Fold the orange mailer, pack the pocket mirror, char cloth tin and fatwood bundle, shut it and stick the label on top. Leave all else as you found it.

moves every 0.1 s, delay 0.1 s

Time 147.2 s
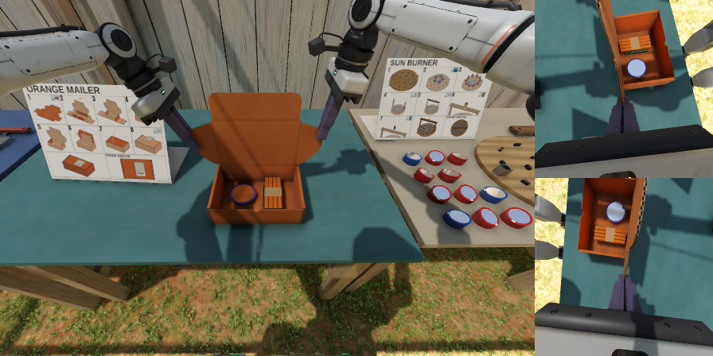C547 R539580363486599498499502600003e587519300 L453590362537593499500498400003e404522292 E500548

R499500496500510500500e506494497 L500500495500490500500
R498500491501519500505 L502500491501482500500
R496500486501526500500 L503500487502474500505
R494500484501531500500 L505500484502468500500e476483476
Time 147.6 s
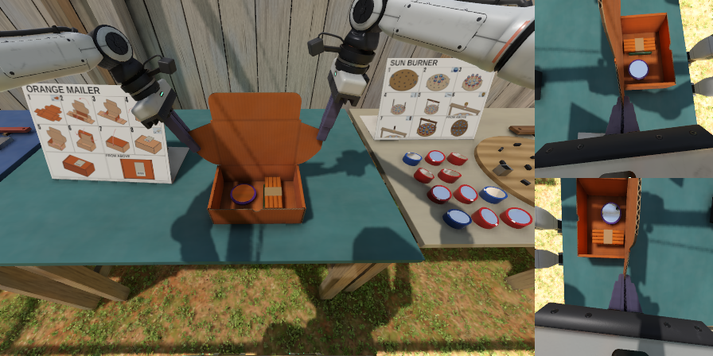C547 R539580361486599501514501599002e591517298 L453590360537593505515499401002e399520288 E500548

R492500484501534500500 L508501483501466500500e484479479
R490501483501534500500 L510501484501466499500e492478484
R489501484501534501500 L512501485501467499500e499479490
R487501485502534502500 L513502486502467499500e507478496
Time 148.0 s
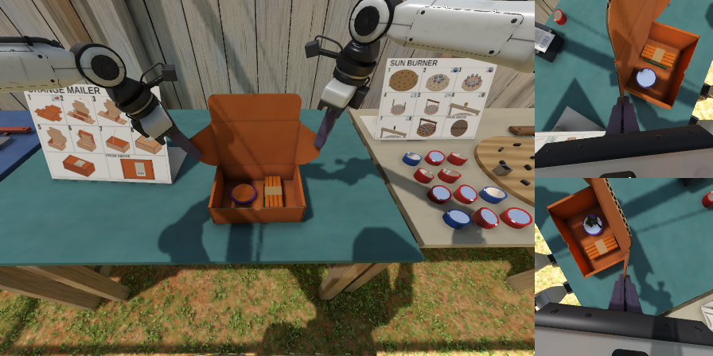C547 R536581354489599511559498581002e597514294 L456590353530592526561502421002e390512279 E500548

R486502487503533502500 L514502488502468498500e511483502
R485502488503533502500 L515503489503468498500e511495508
R484503490504533503500 L516504491504468497500e514503514
R484504490506532504500 L516505492506468497500e521500518
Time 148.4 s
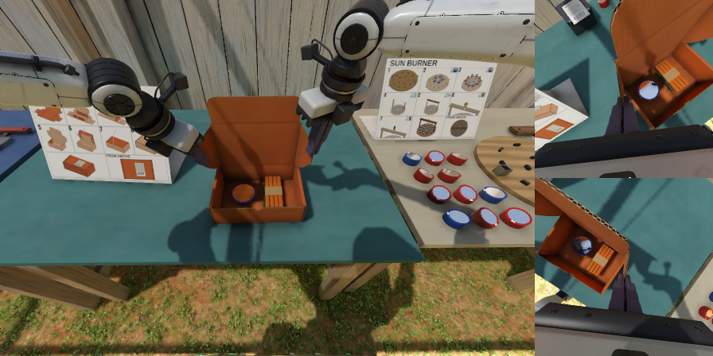C547 R531582348494598520591497541002e596509293 L461591348515590541592503461002e394505279 E500548

R485506488510530505500 L516507492509470496500e527499521
R487509487514527505500 L514510492513473495500e529503522
R492516485520518504500 L508516491520483496500
R497521483526507502500 L502520490525493499500
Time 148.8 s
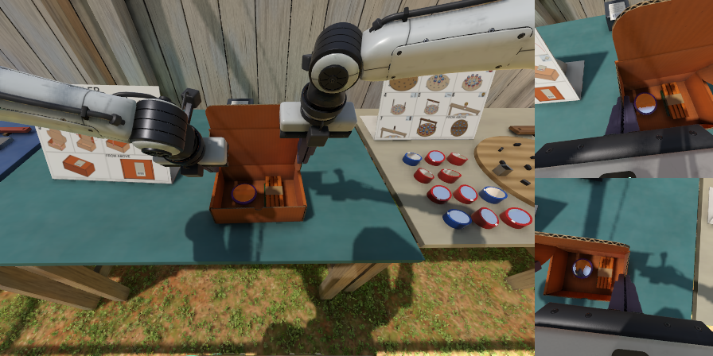C547 R524585343501593536600501496002e592504293 L468593344497581558600499506002e404505287 E500548

R500521483525500500500 L500519491524500500500e513539520
R501517488520497498500 L499517494519503501500e504546514
R500511494512497498500 L499511497511503501500e498534506
L499505498504501501500e498515502
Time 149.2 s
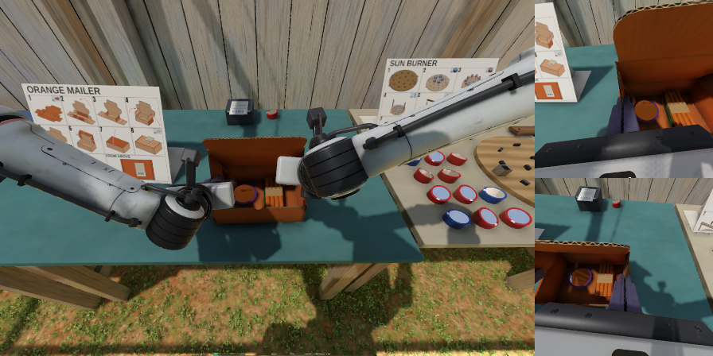C547 R524593336501574567600504494002e588505295 L469600341496556583600496508003e410521295 E500548

R500500500499500500500
hold
R499500501499500500540
R499500501499500500540
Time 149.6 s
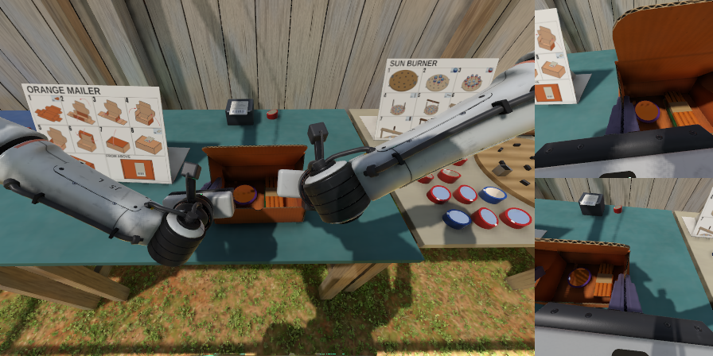C547 R524594336500572570600504495002e587506296 L469601340496553585600496507002e409525296 E500548

R499500501499500500540
R499500501499500499540
R500499500500500499540
R501500500500500500530
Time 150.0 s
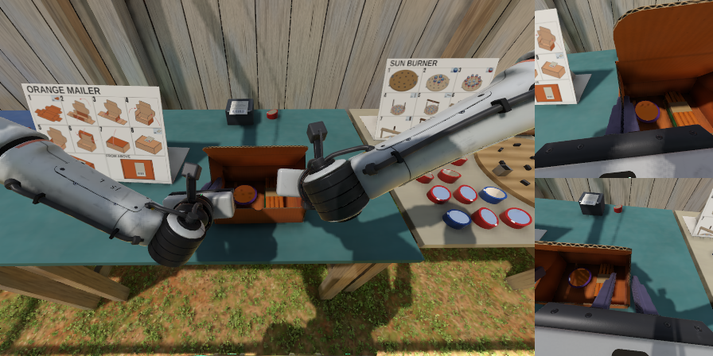C547 R524594336500572569600504495042e587506296 L469601340496552585600497507002e410525296 E500548

hold
hold
hold
R499507492495500500500
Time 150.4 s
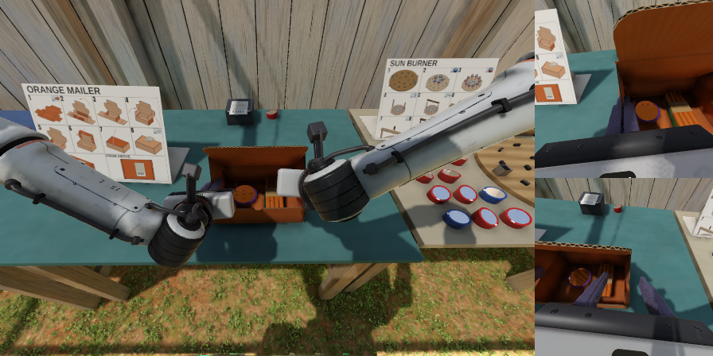C547 R524594336500572569600504496072e587506296 L469601340496552585600497507002e410525296 E500548

R498515481490500501500e501501500
R504515480490504501500
R512510486493509500500
R524505490496518500500
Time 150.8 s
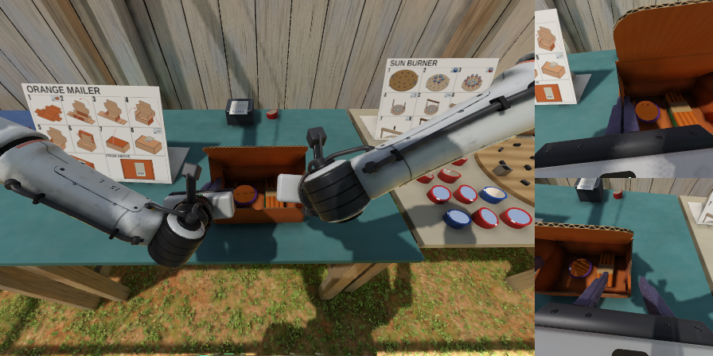C547 R524599330501579561600504493072e587506296 L469601340496552585600497507002e410525296 E500548

R534501491499525500500
R532498492500522500500e503498498
R525494494499514499500
R518478497496499497500
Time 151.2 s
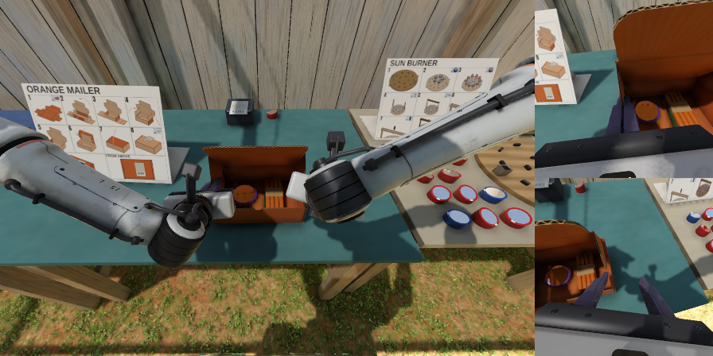C547 R537600326518581556593504463072e589507296 L469601340496552585600496507002e410525296 E500548

R512461500492482496500
R506449501491471495500
R499442502491466493500
R488440505492464491500e520481470
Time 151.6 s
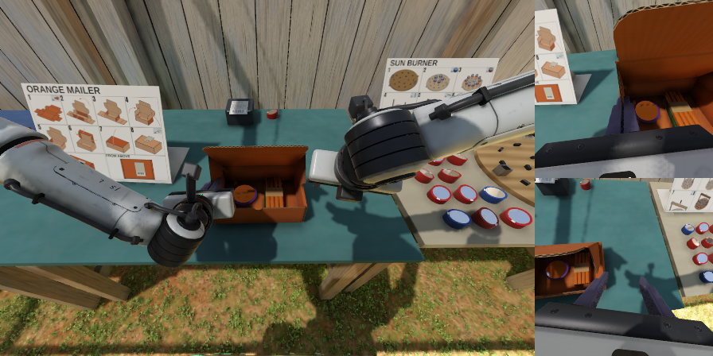C547 R542584325512585551598496483072e603499284 L469601340496552585600497506002e410525296 E500548

R476441507494462490500e503482483
R467443509496461489500e490484496
R461447510498461489500e480486505
R458456512497462491500e476491512
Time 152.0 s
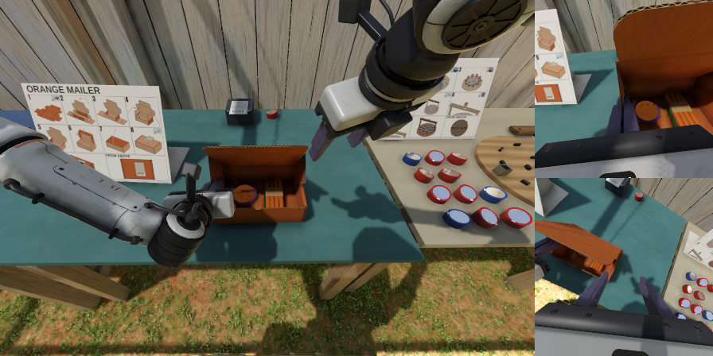C547 R533558328497589545591483539072e607492276 L469601340496552585600497506002e410525296 E500548

R459467515496462492500e473498518
R463484519495464494500e474507523
R468501521494466496500e474515526
R472520524491468499500e474525530
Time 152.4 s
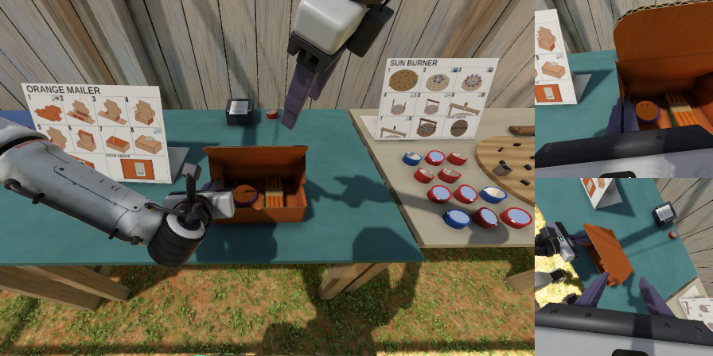C547 R516543334484593534553479582072e595490283 L469601340496552585600497506002e410525296 E500548

R476534527489470500500e471533532
R479540526489473501500e468535530
R483540521490477501500e467533524
R490534508494485500500e482525514
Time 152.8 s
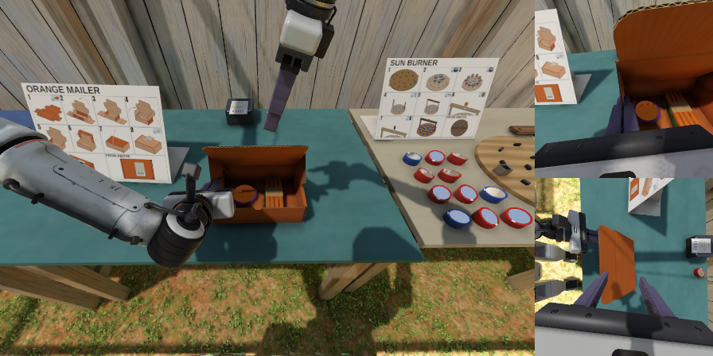C547 R505555344475596508511494599072e582503296 L469601340496552585600497506002e410524296 E500548

R496528493498494500500e501513505
R500524484
R502525481501500500500
R502530485
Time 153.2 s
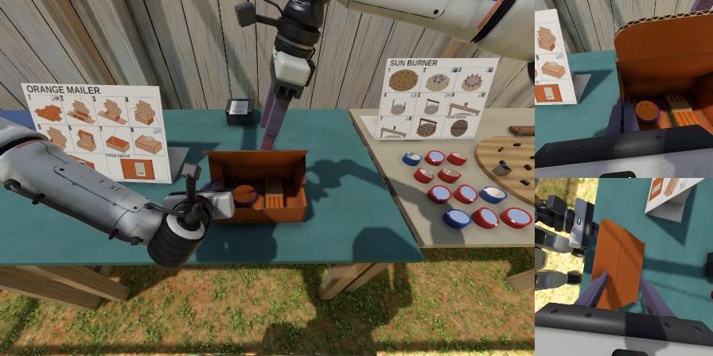C547 R502567344474597499497500600072e579510300 L469601340496552585600497506002e410525296 E500548

R502534492
R501532501497500499500
R501528506495500499500
R501515504
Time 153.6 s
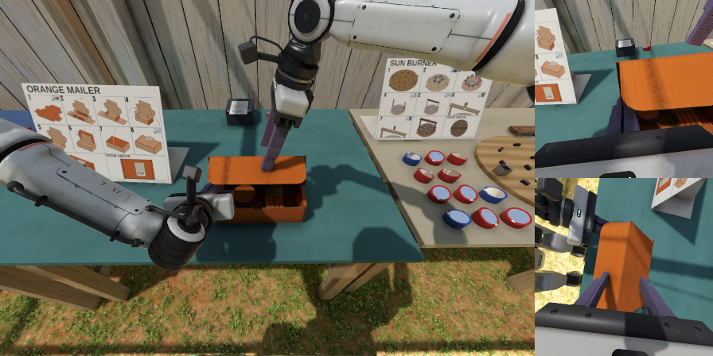C547 R502579340474596498497502600072e582516301 L469602340496552586600497506003e410525296 E500548

R501499498502500499500e504494497
R501489495504500500500e507488495
R501488494504500500500
R501492497
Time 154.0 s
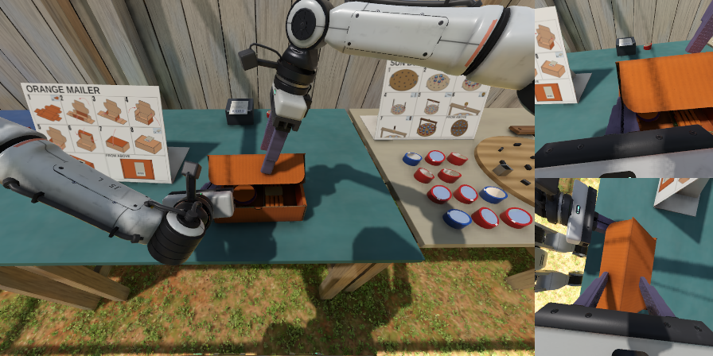C547 R502579339474596496496503600072e582515300 L468602340496553584600497507003e409524296 E500548

R501497499
hold
R501501500501500500500
hold
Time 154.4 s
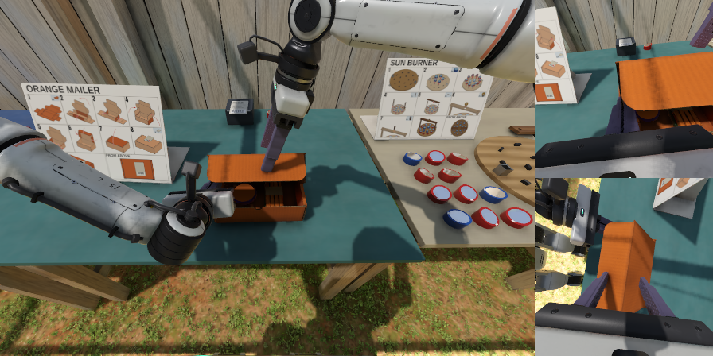C547 R502577338474597498496501600072e583514299 L468601340496553585600497507002e409524296 E500548

hold
L500500500500500499522
hold
hold
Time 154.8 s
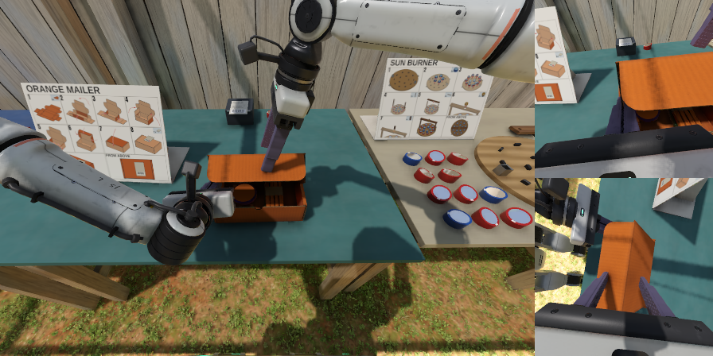C547 R502577338474596499496500600072e584514299 L468601340496553584600497507002e409524296 E500548

hold
hold
L501501492e497507500
L501501484e495514500
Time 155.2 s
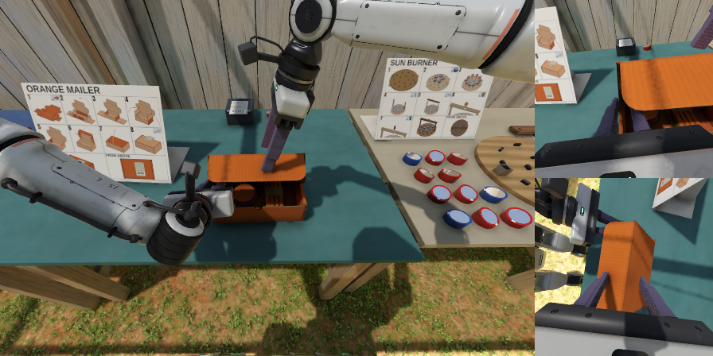C547 R502577338474596499496500600072e584514299 L468601340496553585600496507024e409524295 E500548

L500500480e497514500
L500500480
L494501490497505498500e472504485
L487501502492512494500e440497459
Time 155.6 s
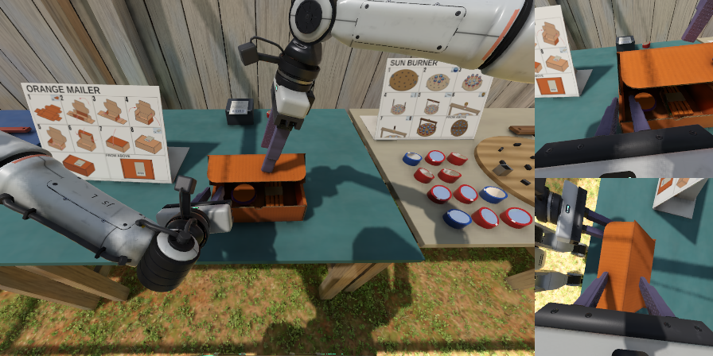C547 R502577338474596499496500600072e584514299 L469602332498554584600496505024e408530295 E500548

L482501509489515492500e427495440
L482501512488516492500e438498435
L487501519487511494500e466493458
L494501526486505496500e492489488
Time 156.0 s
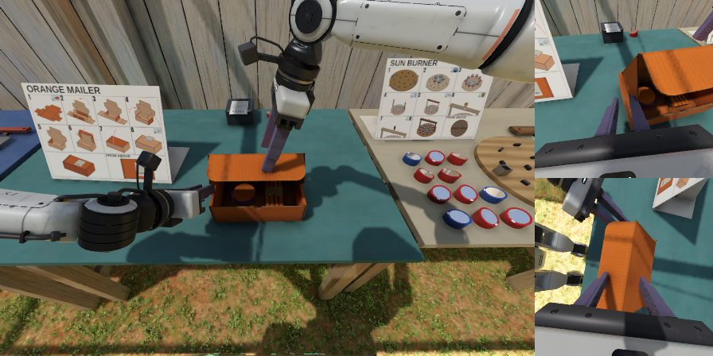C547 R502577338474596499496500600072e584514300 L461603336520566572598484487025e382529274 E500548

L501505523489502498500e506496506
L505512513
L503516505
L502517502
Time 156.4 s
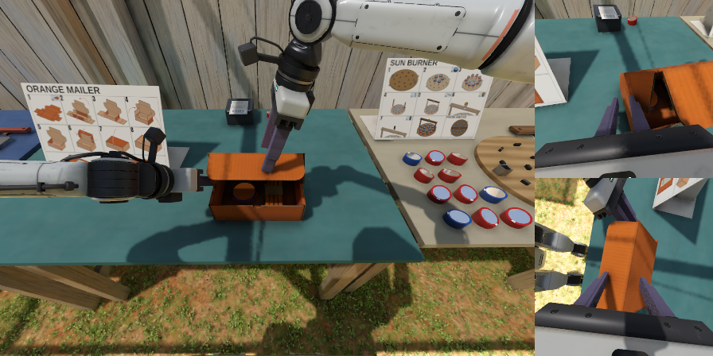C547 R502577338474597499496500600072e584514300 L462605344524573563597480486025e381527273 E500548

L499518500
L499518500
hold
hold
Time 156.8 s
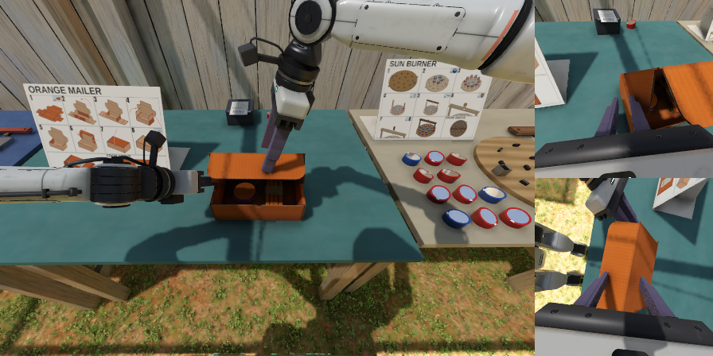C547 R502577338474597499496500600072e584514300 L462606345526571565597479485025e381529273 E500548

R500511507497502500500
R499520511495504500500
R499525513495503500500
R499526512497502500500
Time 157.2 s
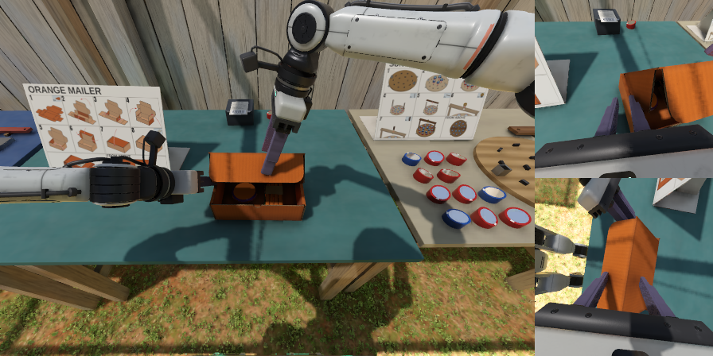C547 R502582340474596495500505600073e582517302 L462606345526571565597479485024e381529273 E500548

R499525507502501500500
R499522502508501500500
R500519499512500500500e515494495
R500516498513500500497e515491494
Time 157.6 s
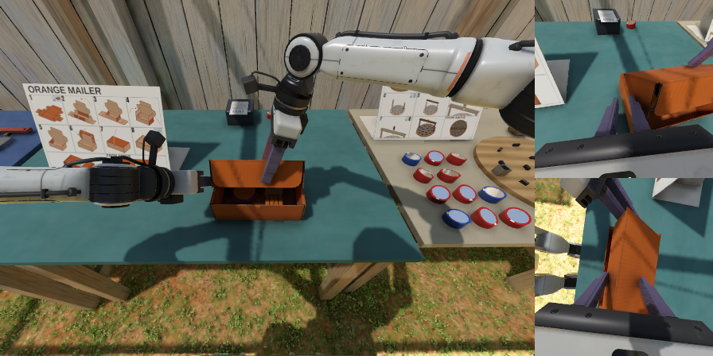C547 R502591341474597500501500600073e582521303 L462606345526571565597479485024e381529273 E500548

R500511499509500500496
R500506501503500500509
R500504501
hold
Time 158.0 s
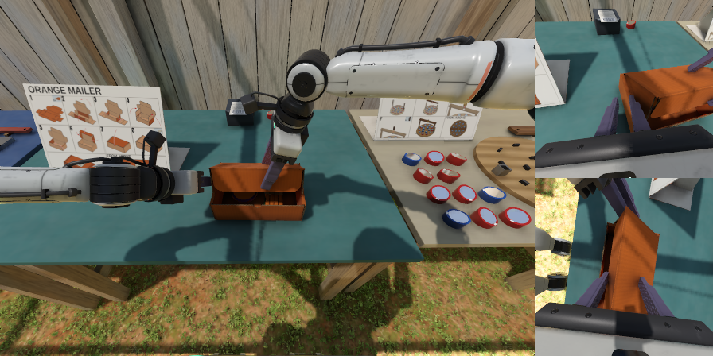C547 R502594340474596512501488599070e586519301 L462606345526571565597479485024e381529273 E500548

hold
hold
hold
hold
R500510500506500499500
